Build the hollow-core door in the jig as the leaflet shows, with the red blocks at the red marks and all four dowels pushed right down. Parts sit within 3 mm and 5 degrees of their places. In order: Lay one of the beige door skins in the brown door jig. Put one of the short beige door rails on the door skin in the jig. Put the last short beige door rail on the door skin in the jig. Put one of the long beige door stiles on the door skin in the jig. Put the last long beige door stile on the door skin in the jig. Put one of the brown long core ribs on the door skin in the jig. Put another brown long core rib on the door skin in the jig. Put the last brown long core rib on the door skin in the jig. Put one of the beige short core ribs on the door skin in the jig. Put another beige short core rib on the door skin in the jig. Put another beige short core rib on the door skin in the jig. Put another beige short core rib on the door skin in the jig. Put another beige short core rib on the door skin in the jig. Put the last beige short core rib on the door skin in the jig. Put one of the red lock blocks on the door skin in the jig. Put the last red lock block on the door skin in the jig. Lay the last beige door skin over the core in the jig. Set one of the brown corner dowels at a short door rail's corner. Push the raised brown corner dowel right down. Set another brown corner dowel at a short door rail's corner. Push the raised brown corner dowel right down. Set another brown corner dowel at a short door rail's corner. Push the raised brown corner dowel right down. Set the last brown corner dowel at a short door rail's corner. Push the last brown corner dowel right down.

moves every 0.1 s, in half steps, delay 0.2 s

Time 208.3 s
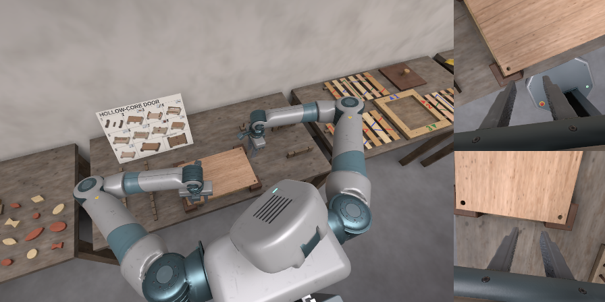C559 R541748394500600500467500595040e624659388 L477742330500600500600500506049e394681315

R507512479500500500500
hold
hold
hold
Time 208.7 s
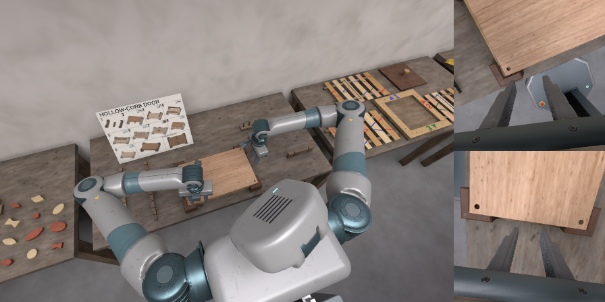C559 R543752388500600500467500594040e625661387 L476742330500600500600500506049e394681315

hold
R498516498
R498530498
R497540496
R495536495
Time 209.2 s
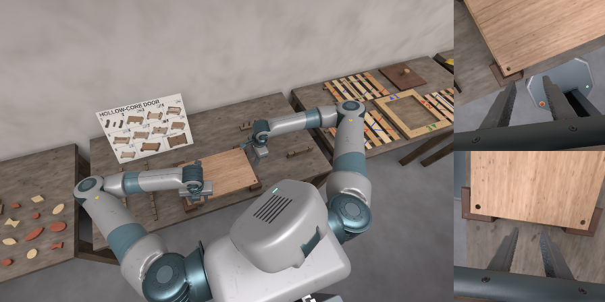C559 R543753388500600500467500595040e625663387 L477742330500600500600500506049e394681315

R491526495
R487514492
R485504494
R485498494
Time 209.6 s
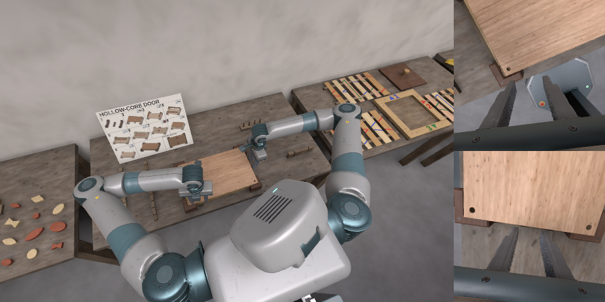C559 R542759387500600500467500595040e623666387 L477742330500600500600500506049e394681315

R489498494
Re489494505
hold
hold
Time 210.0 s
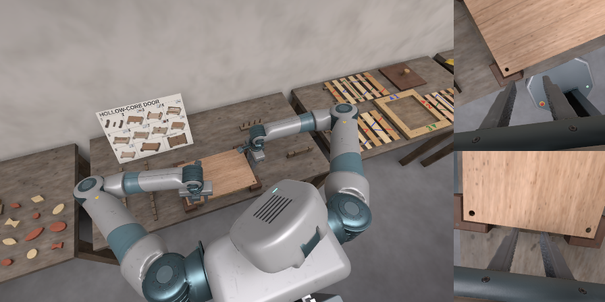C559 R540759387500600500467500595040e621666388 L476742330500600500600500506049e394681315

hold
hold
hold
hold
hold
